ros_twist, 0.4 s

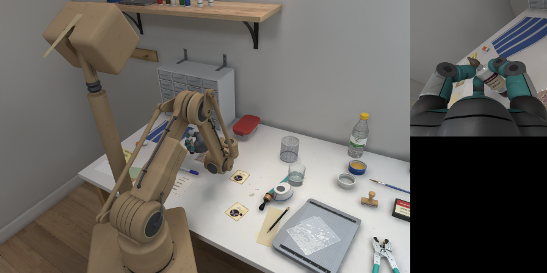R 248 537 127, -70 71 -6, 29 22 -93, 23, tips 0 -16 112, 25 15 119, -17 10 115. Camera 148 -618 917, 12 82 -56, 98 -20 -8

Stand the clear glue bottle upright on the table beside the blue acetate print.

twist: {linear: {x: -0.034, y: 0.075, z: -0.062}, angular: {x: 0.07, y: 0.27, z: -0.15}}
gripper: {position: 0.008}
thumb: {thumb_x: 0.000, thumb_y: 0.000, thumb_z: 0.000}
index: {index_x: 0.000, index_y: 0.000, index_z: 0.000}
middle: {middle_x: 0.000, middle_y: 0.000, middle_z: 0.000}
